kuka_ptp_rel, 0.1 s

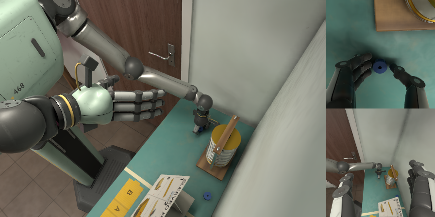R joints 73 49 -42 134 -62 -2 -171, 471 0 647, 35 82 -45, 93 -33 12, 126, tips 0 -75 145, 23 74 147, 0 74 147, -23 74 147. L joints 31 9 2 40 -20 -69 82, 604 314 20, 1 -1 -100, -35 -94 0, 42, tips 0 31 145, 23 -29 147, 0 -29 147, -23 -29 147. Torso joints 924. Base. Camera 657 -249 988, -25 53 -81, 94 35 -6

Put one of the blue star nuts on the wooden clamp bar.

L: GRIP(35.1)
L: SET_thumb({thumb_x 0.0, thumb_y -4.0, thumb_z 0.0})
L: SET_index({index_x 0.0, index_y 3.9, index_z 0.5})
L: SET_middle({middle_x 0.0, middle_y 4.0, middle_z 0.0})
L: SET_ring({ring_x 0.0, ring_y 4.4, ring_z -0.1})
